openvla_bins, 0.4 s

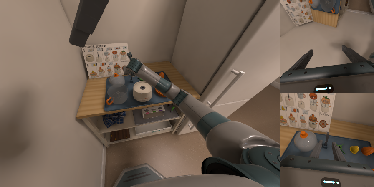R -71 -172 772, -15 -9 99, 98 -15 14, 42. L -136 -168 190, -69 31 65, 26 95 -17, 128. Base. Head -12 45. Camera 568, 0 -70 -71

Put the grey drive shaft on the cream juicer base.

128 128 128 129 128 129 84 128 128 128 128 128 128 255 128 128 128 128 128
